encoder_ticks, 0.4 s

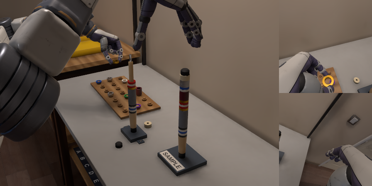R joints 127 39 -83 86 -90 97 -133, 556 -188 1226, 0 0 -100, 100 0 0, 96, tips 15 -12 123, 21 106 124, 4 106 125, -13 107 122, -28 104 102. L joints 80 93 -70 114 88 -54 54, 509 395 983, 17 -47 -87, -94 -33 0, 12, tips 15 -28 124, 15 -65 125, 7 -45 62, -10 -42 56, -22 -42 51. Torso joints 583. Base. Camera 386 -806 1424, 16 88 -44, 98 -19 -3
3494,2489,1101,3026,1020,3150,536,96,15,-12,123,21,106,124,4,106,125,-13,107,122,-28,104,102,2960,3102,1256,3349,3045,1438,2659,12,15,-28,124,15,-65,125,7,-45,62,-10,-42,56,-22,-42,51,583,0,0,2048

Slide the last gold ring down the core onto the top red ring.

3493,2489,1101,3025,1020,3149,536,96,15,-12,123,21,106,124,4,106,125,-13,107,122,-28,104,102,3025,2958,1338,3405,2936,1245,2899,0,16,-43,120,17,-51,121,7,-45,62,-11,-43,56,-22,-42,50,583,0,0,2048
